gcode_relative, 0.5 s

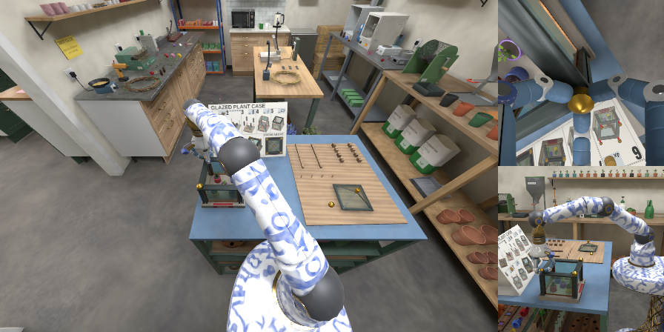R 558 349 1043, 0 0 -100, 91 41 0, 19, tips 0 -17 131, 15 8 132, -15 10 131. Base. Head 0 49. Camera 18 152 1605, 66 0 -75, 0 -100 0

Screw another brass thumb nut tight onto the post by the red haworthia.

G91 G1 X-0.4 Y-0.6 Z-0.7 A-0.2 B0.2 C-63.4 S3.7
M100 (thumb) 0.0 -0.3 1.0
M100 (index) -0.5 1.3 -0.1
M100 (middle) 0.0 -1.1 0.1
